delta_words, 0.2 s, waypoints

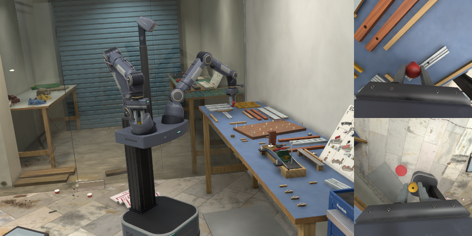R -222 426 1711, 0 100 0, -95 0 33, 25. L 405 543 2592, 1 100 1, -64 1 -77, 36. Base. Camera 1499, -1 24 97, 100 6 0

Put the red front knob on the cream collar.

R right 0 tipaway 0 close 25 L left 20 up 31 near 11 tipaway 0 close 9 B500500500
